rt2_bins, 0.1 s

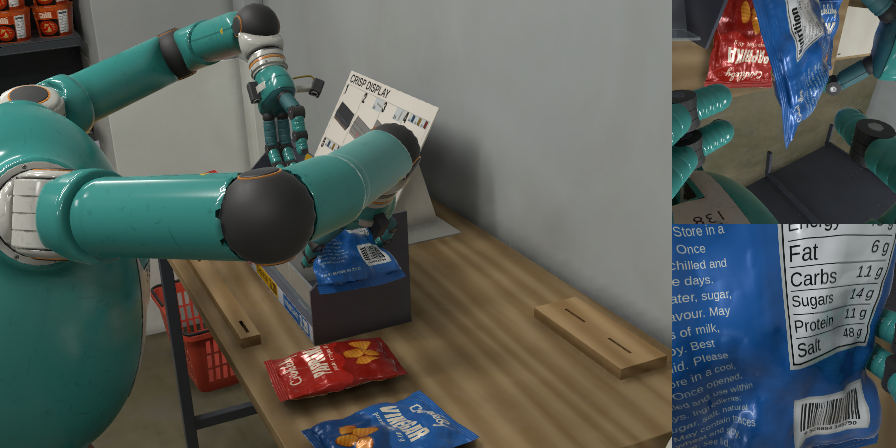R 422 -154 153, -7 63 -77, 98 17 5, 95, tips 0 -60 145, 12 53 146, -12 52 147. L 394 -39 264, -1 -66 -75, 7 -75 65, 59, tips 0 39 145, 12 -38 147, -12 -38 147. Base. Camera 0 -1310 672, 31 88 -36, 93 -36 -7

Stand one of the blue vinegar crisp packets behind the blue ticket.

0 122 130 128 132 133 122 93 128 128 128 128 128 128 128 128 128 126 119 121 124 125 123 134 128 128 128 128 128 128 128 128 128 128 128 128
